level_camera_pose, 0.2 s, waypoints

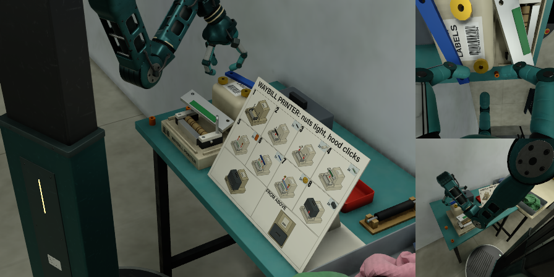R 36 799 1569, 0 100 0, -100 0 7, 53, tips 0 -35 140, 30 18 140, -30 17 140. Base. Camera 994, 0 55 83, 100 0 0
R509700642500600500400500507053t500500500i500500500m500500500 B500500500

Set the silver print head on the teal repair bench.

R506699639499600507401499511074t500490512i509506512m490505512
